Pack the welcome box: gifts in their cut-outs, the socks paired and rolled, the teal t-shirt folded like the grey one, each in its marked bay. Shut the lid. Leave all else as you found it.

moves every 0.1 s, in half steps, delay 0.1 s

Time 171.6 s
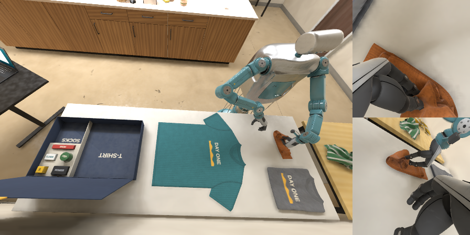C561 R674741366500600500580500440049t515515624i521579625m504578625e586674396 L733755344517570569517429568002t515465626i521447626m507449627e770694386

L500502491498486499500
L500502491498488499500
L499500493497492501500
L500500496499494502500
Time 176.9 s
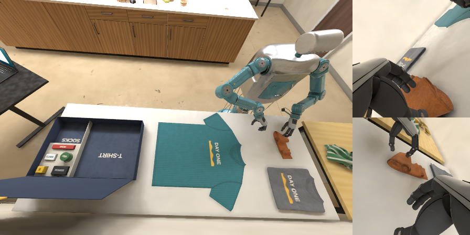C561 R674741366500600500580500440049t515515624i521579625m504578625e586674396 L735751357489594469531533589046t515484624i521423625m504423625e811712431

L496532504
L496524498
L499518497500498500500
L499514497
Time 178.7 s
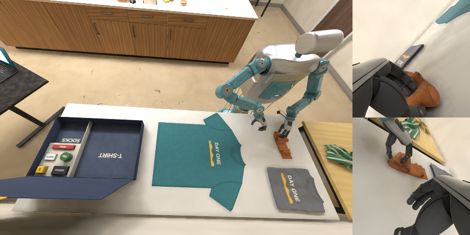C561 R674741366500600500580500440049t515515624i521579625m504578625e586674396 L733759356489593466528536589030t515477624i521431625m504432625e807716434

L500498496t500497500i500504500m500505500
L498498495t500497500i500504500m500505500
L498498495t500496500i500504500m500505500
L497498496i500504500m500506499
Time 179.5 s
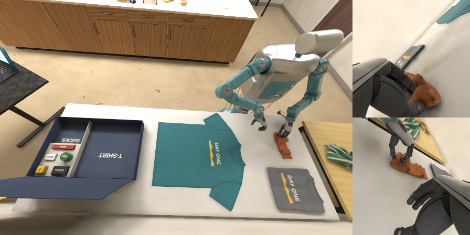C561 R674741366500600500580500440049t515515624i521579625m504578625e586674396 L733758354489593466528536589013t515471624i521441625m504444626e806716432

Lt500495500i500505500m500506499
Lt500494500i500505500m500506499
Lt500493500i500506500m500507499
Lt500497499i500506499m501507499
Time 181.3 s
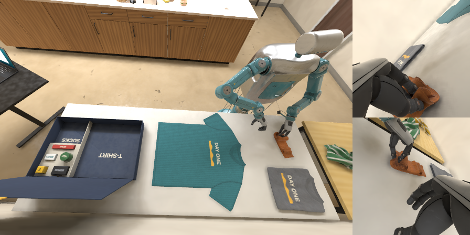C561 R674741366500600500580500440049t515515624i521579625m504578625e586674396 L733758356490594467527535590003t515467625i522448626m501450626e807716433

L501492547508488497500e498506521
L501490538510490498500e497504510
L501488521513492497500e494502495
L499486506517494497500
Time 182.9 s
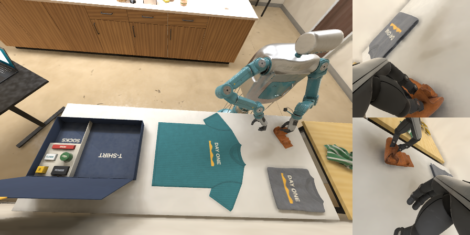C561 R674741366500600500580500440049t515515624i521579625m504578625e586674396 L733747362501599513510487599003t515467626i522449626m502450626e795717418

L498492477519496498500
L500492478521496497500
L500490478521496497500
L499490475519496498500
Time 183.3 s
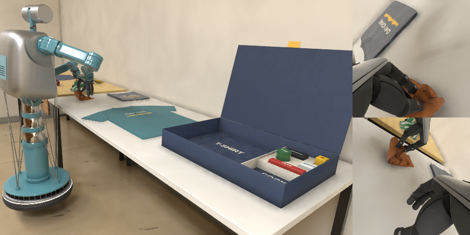C515 R344601754500600500494500600049t515515624i521579625m504578625e378534668 L311605805477596483423472443003t515467626i522449626m502450626e235574814

L521496517489498516500
L522500521487498516500
L527506521487496516500e543474508
L527510521489496516500e542468512
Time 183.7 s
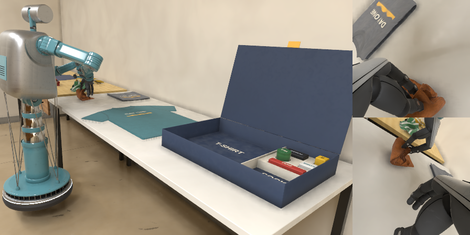C515 R344601754500600500494500600049t515515624i521579625m504578625e378534668 L315604808466591474428458445003t515467626i522449626m502451626e244570815

L527510523489498514500e541462515
L527510523487498515500e543458514
L527514523487496515500e545458509
L527518523489496514500
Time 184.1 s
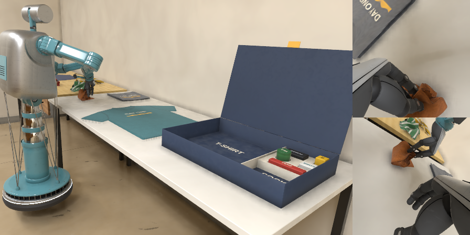C515 R344601754500600500494500600049t515515624i521579625m504578625e378533668 L321606813457583465435445448002t515468626i522449625m502451626e254562818

L524524520492498512500
L518530516493498509500m503511495
L512528512494498507500
L510522509497498503500
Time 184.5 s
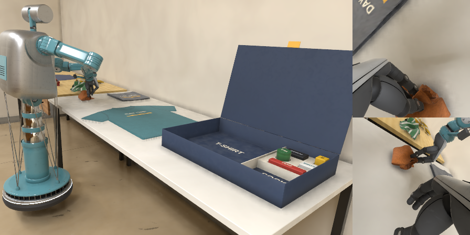C515 R344601754500600500494500600049t515515624i521579625m504578625e378533668 L326611816450576458442435451002t515468626i522450625m502451626e263556815

Lm503511494
L501504502
L500500500500500500500t503467487
hold
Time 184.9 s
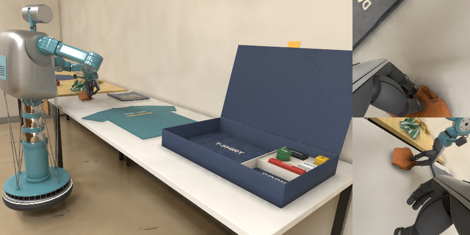C515 R344601754500600500494500600049t515515624i521579625m504578625e378533668 L327613818449575457443433452003t516468626i522450625m507451626e266555814

hold
hold
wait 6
L496494502500498500500
L493486503500494500500
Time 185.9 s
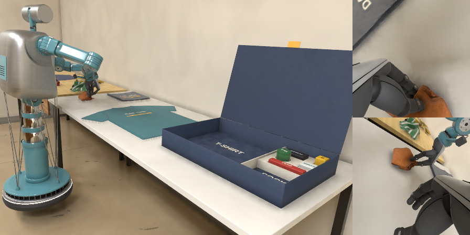C515 R344601754500600500494500600049t515515624i521579625m504578625e378533668 L327613818449574457443433452003t516468626i522450625m508451626e266555814

L489480505500492500500
L488478507498490501500
L488484512498488501500
L488494518499488503500
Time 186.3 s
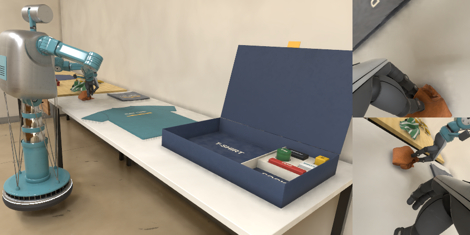C515 R344601754500600500494500600049t515515624i521579625m504578625e378533668 L325609819452574453447433449003t516468626i522450625m508451626e264555816

L486500519499488503500
L486500519498488501500
L486500519496488502500
L487500521497488503500
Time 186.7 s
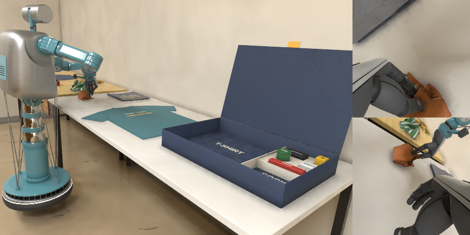C515 R344601754500600500494500600049t515515624i521579625m504578625e378533668 L322609822455573449451432445003t516468626i522450625m508451626e261556818

L489506520499488503500
L490512517497490503500
L493518514496492502500
L498522512496494502500
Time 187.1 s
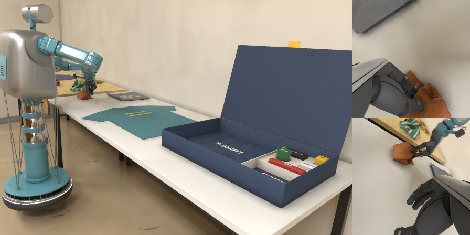C515 R344601754500600500494500600049t515515624i521579625m504578625e378533668 L320610826458571443458429443003t516468626i522450625m508451626e260555819

L498520510
L499514507499498503500
hold
hold
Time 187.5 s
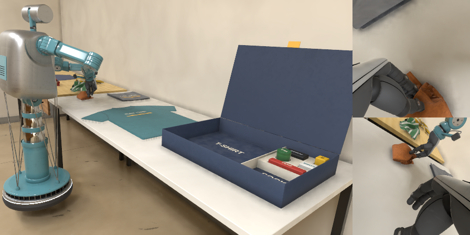C515 R344601754500600500494500600049t515515624i521579625m504578625e378533668 L320614828459569441461428443003t516468626i522450625m508451626e261555818

hold
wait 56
L501502502
L504504505
L508508509
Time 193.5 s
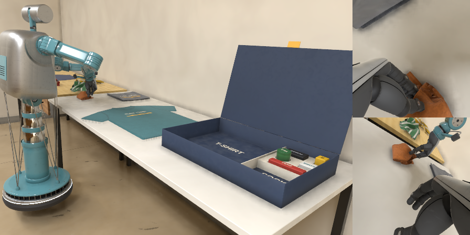C515 R344601754500600500494500600049t515515624i521579625m504578625e378533668 L320614828459569441461428443003t516468626i522450625m508451626e262554818

L509510511
L507510510
L507508510
L506506508
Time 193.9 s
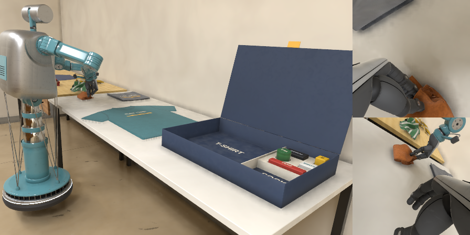C515 R344601754500600500494500600049t515515624i521579625m504578625e378533668 L321616830459569441461428443003t516468626i522450625m508451626e265552817

hold
L502502504
hold
L500500500
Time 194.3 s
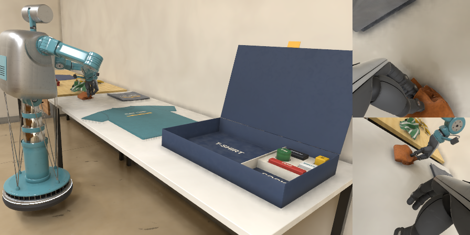C515 R344601754500600500494500600049t515515624i521579625m504578625e378533668 L322617831459569441461428443003t516468626i522450625m508451626e268550816

hold
hold
hold
L500502500501500497500i497517492m497511494
L500502500503500497500t501475491i498509496m496505496
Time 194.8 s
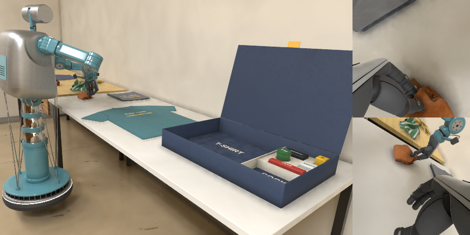C515 R344601754500600500494500600049t515515624i521579625m504578625e378533668 L322617831459569441461428443003t516468626i522450625m508451626e268550816

Lt500491496i499494499m497494498
L501500502504500498500t500503498i499486500m498486499
L502498504507500497500t500506499i500483501m500486500
L502498504508500494500t500508500i500487500m499486500
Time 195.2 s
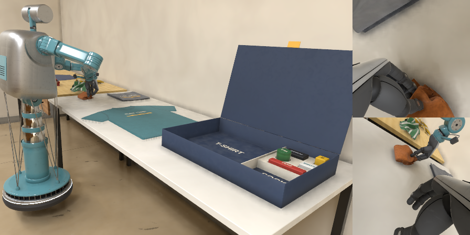C515 R344601754500600500494500600049t515515624i521579625m504578625e378533668 L322617831460571442459430442005t515466625i521446625m504446626e266552817

L505494507508500492500i500495500m499494500
L507490510509500492500t500502500i500500499
L509484511514500492500t500499500i500502500m500501500
L507482512514500492500t500499500
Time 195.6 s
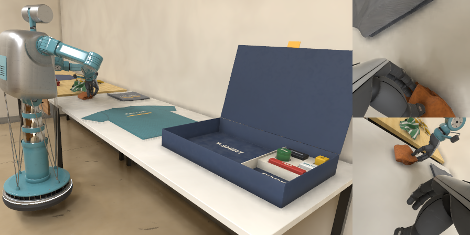C515 R344601754500600500494500600049t515515624i521579625m504578625e378533668 L323616833464577447456436437026t515474624i521432625m504432625e262554818

L505486507508500494500
hold
hold
hold
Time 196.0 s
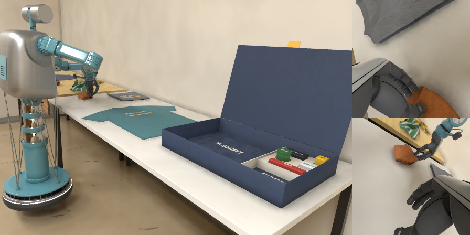C515 R344601754500600500494500600049t515515624i521579625m504578625e378533668 L324613835467582453454442433025t515473624i521434625m504433625e259555820

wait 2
L500494500505500496500t500503500i500497500m500497500
L499486498508500494500t500509500i500491500m500492500
L497476497514500492500t500514500i500486500m500486500
L497470497517500488500t500517500i500483500m500483500e464508518
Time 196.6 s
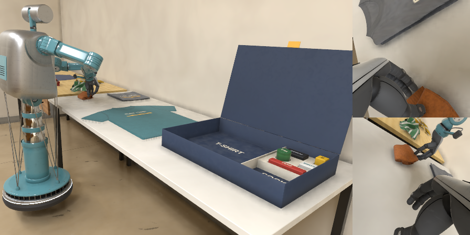C515 R344601754500600500494500600049t515515624i521579625m504578625e378533668 L324612835469584455452446431031t515476624i521430626m504430625e257556820

L498468494518500486500t500518500i500483500m500482500
L495468493519500488500t500518500i500483500m500483500
L494472492519500488500t500516500i500486500m500483500
L492478486519500488500t500514499i500487499m500487500
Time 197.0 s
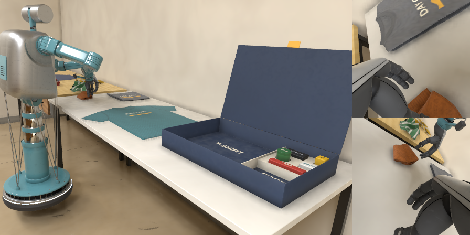C515 R344601754500600500494500600049t515515624i521579625m504578625e378533668 L324606834476591465448458425067t515494625i521412626m504411626e249558824

L486486482517500488500
L483490477517500488500
L482492473519500488500
L482494473519500488500
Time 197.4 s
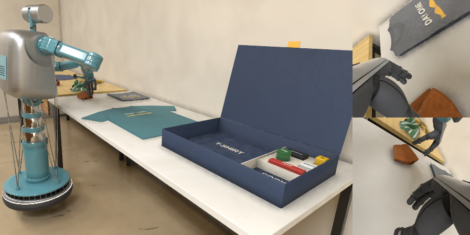C515 R344601754500600500494500600049t515515624i521579625m504578625e378533668 L322602831486597480445476420096t515510624i521396625m504396626e242562824

L482494473519500488500
L482494473519500488500
L483494475515500489500
L485496480513500490500
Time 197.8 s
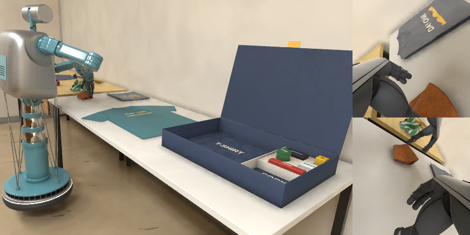C515 R344601754500600500494500600049t515515624i521579625m504578625e378533668 L318601826496600494443493418096t515511624i521396625m504396626e235565823

L488498483510500493500
L493498488507500495500
L498500494504500498500
L499500498
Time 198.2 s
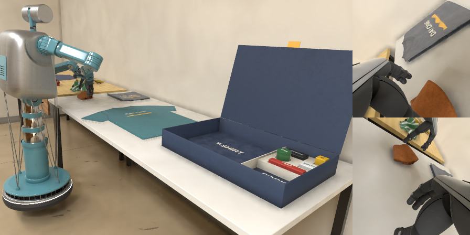C515 R344601754500600500494500600049t515515624i521579625m504578625e378533668 L316600822502600502443503418096t515511624i521396625m504396626e232567822

hold
hold
L498502501502500499500t500495501i500503501m500502500
L497504499503500497500t500489501i500508501m500507500
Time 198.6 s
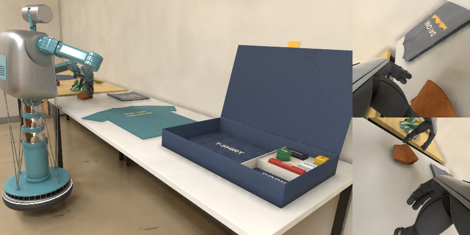C515 R344601754500600500494500600049t515515624i521579625m504578625e378533668 L316600822502600503443503418096t515511624i521396625m504396626e232567822

L495508498507500495500t500486501i500511501m500511500
L494510496507500495500t500489500i500510500m500511500
L493510494507500495500t500490499i500509499m500511499
L493510494508500494500t500490499i500509499m500512499e487502501
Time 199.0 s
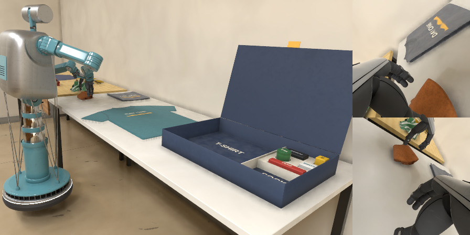C515 R344601754500600500494500600049t515515624i521579625m504578625e378533668 L315602822505600507444509418073t515496625i521409626m504408626e230568822

L492510497508500494500t500488500i500510500m500512500
L492512497508500494500t500495500i500512500m500512500
L491512495509500496500t500496500i500505500m500505500
L493510494508500494500t500498500i500505500m500504500
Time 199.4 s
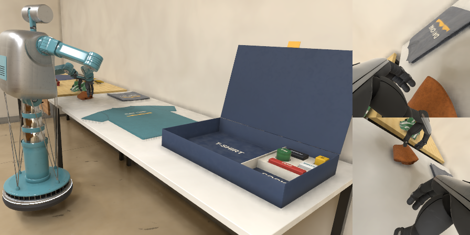C515 R344601754500600500494500600049t515515624i521579625m504578625e378534668 L313604821509599513444516419048t515485624i521422626m504422625e227569822

L494510496507500495500t500497500
L492512497507500495500t500498500i500503500m500501500
L492514497507500495500t500490499i500508499m500504500
L495514498507500495500t500499500i500502500m500501500
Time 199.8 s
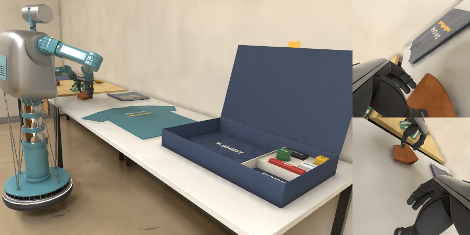C515 R344601754500600500494500600049t515515624i521579625m504578625e378533668 L312606821513597519445523420043t515483624i521425626m504424625e224571820

L497520499506500498500i500498500
L499524498504500498500m500498500
L500522500
L500520500502500499500
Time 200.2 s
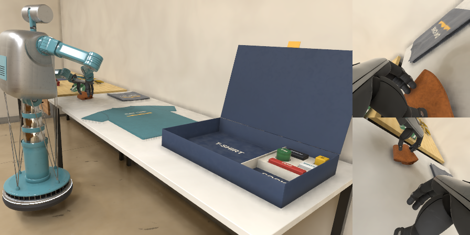C515 R344601754500600500494500600049t515515624i521579625m504578625e378533668 L311610820515596522445527421042t515481624i521425625m504425625e222572819

L500516500
L500512500
L501512502
L501516502
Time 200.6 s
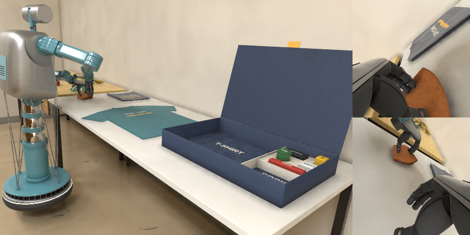C515 R344601754500600500494500600049t515515624i521579625m504578625e378533668 L311613821515596523445527421042t515482624i521424625m504424625e222573818

L500514500
L500512500
hold
hold
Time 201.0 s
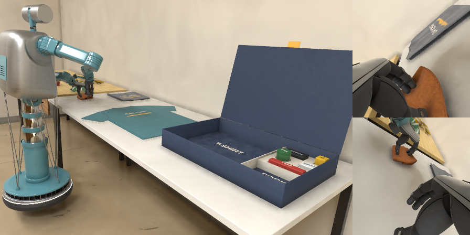C515 R344601754500600500494500600049t515515624i521579625m504578625e378533668 L312616821515596523445527421042t515482624i521424625m504424625e222574817

hold
Lm501501500
Li500501500
Lt500497500i500502500m500502500
Lt500495500i500505500m500505500
Li500505500
Lt500496500i500505500m500505500
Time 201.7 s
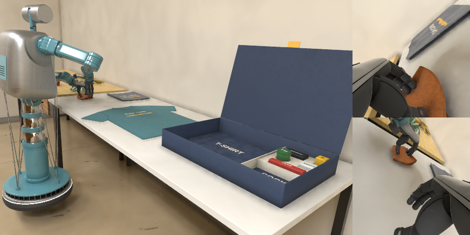C515 R344601754500600500494500600049t515515624i521579625m504578625e378534668 L312616821515596523445527421036t515479624i521427625m504427625e222574817

Lt500496500i500505500m500505500
Li500505500
Lt500496500i500505500m500505500
Lt500496500i500505500m500505500
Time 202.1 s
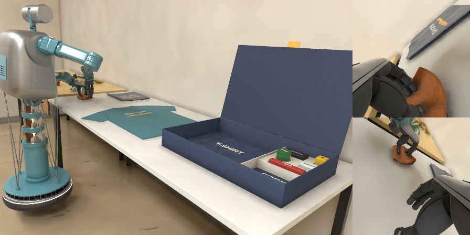C515 R344601754500600500494500600049t515515624i521579625m504578625e378534668 L312616821515596523445527421027t516475624i521433625m504432625e222574817

Lt500496500i500505500m500505500
Lt500496500i500505500m500505500
Lt499496500i500505500m500505500
Lt499496500i500506500m500505500
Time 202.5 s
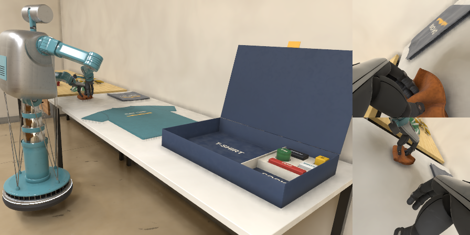C515 R344601754500600500494500600049t515515624i521579625m504578625e378534668 L311616821515596523445527421018t516471624i521439626m504437625e222574817

Lt500495500i500506500m500506500
Lt500495500i500506500m500506500
Lt500494500i500506500m500506500
Lt500494499i500507499m500507499
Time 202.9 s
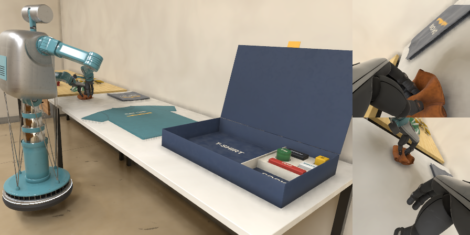C515 R344601754500600500494500600049t515515624i521579625m504578625e378533668 L312616821515596523445527421008t515467625i521445626m504443626e222574817

Lt500493499i500508498m500507499
L501502502t500497499m500507499
Li500503499m500507499
Lt501489497i499507498m500504498
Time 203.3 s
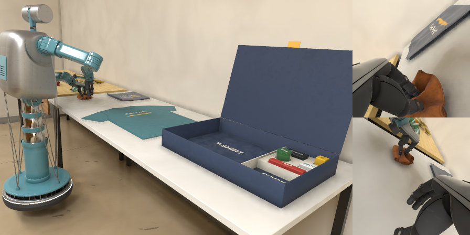C515 R344601754500600500494500600049t515515624i521579625m504578625e378534668 L312616821515596523445527421004t515468626i522450626m504448627e222574817

Lt502481494i499510496m500505496
Lt503474491i498514494m500506495
hold
Lt502476492
L501500502
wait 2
L501502502
L503502503
